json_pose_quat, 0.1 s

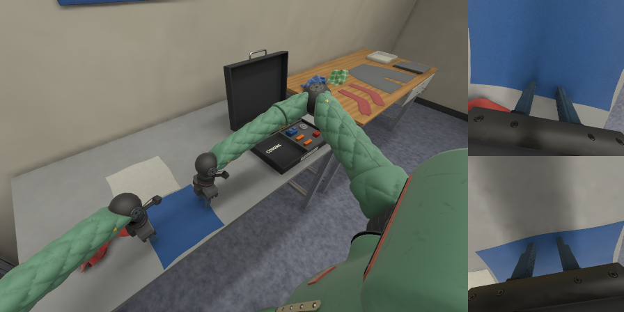R 632 -30 18, 0 14 -99, -100 1 0, 37. L 635 200 19, 0 -14 -99, -100 1 0, 36. Base. Camera 181 222 772, 54 -49 -69, -65 -76 4
{"right": {"position": [0.632, -0.030, 0.018], "rotation": [0.049, -0.701, 0.709, 0.050], "gripper": 0.037}, "left": {"position": [0.635, 0.200, 0.019], "rotation": [0.051, 0.702, -0.709, 0.051], "gripper": 0.036}, "base": [0.000, 0.000, 0.000]}

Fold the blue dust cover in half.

{"right": {"position": [0.632, -0.030, 0.014]}, "left": {"position": [0.634, 0.200, 0.015], "rotation": [0.050, 0.702, -0.709, 0.052]}}
